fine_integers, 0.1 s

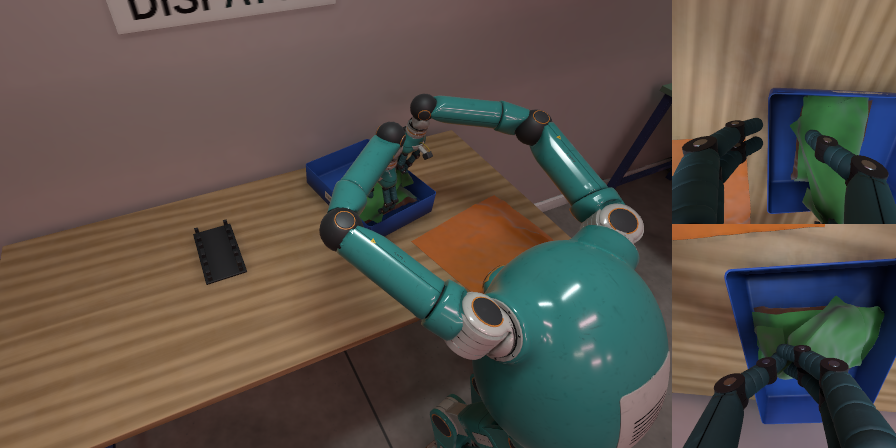R 620 -64 161, 16 -1 -99, -1 100 -1, 0, tips 0 -6 146, 12 0 145, -12 5 148. L 544 101 160, 9 0 -100, 100 1 9, 46, tips 0 32 146, 12 -31 147, -12 -31 147. Base. Camera -113 694 977, 57 -39 -72, -55 -83 1
62010,-6379,16113,-172,29797,-131,0,0,-552,14617,1151,31,14496,-1152,548,14843,54392,10107,16024,21620,21887,973,4574,0,3193,14553,1152,-3092,14664,-1151,-3091,14680,0,0,0

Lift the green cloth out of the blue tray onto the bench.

62407,-6326,17313,-164,29780,-129,0,0,737,13996,1152,-420,14282,-1152,-826,14258,54389,10105,16037,21618,21884,971,4566,0,3254,14489,1152,-3145,14639,-1152,-3129,14634,-22,-5,0
